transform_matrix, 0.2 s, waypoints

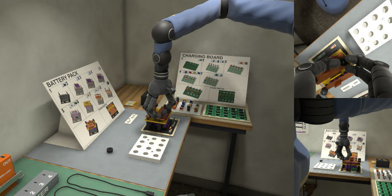R 674 -294 885, 1 -4 -100, 66 75 -3, 12, tips 0 -19 158, 15 15 159, -15 16 161. Base. Camera 459 615 1320, 27 -90 -35, -96 -30 1
matrix: -0.752 0.659 0.007 0.674 0.659 0.751 -0.040 -0.294 -0.031 -0.025 -0.999 0.885; gripper: 0.012; thumb: 0.000 -0.019 0.158; index: 0.015 0.015 0.159; middle: -0.015 0.016 0.161
base: 0.000 0.000 0.000

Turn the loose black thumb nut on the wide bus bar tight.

matrix: -0.078 0.997 0.012 0.675 0.996 0.079 -0.040 -0.294 -0.040 0.009 -0.999 0.884; gripper: 0.000; thumb: 0.000 -0.014 0.156; index: 0.015 0.013 0.159; middle: -0.015 0.011 0.158
base: 0.000 0.000 -0.001
